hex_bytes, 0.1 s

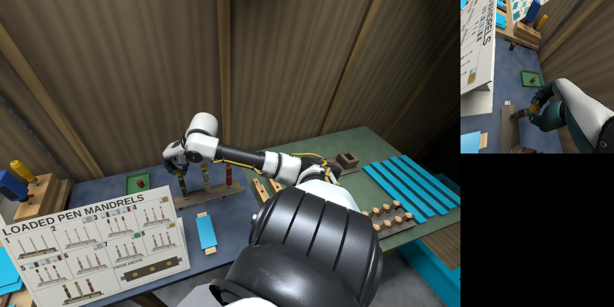R -177 546 460, 1 100 0, -95 0 30, 16, tips 15 32 124, 24 63 126, 5 63 125, -10 42 56, -22 42 51. Base. Head -58 45. Camera 1552, 0 71 71, 100 0 0

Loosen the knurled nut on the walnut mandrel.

7FC7FF7FC80C7F460FFC9800800800800800800800800800800800800800800800800800800800800
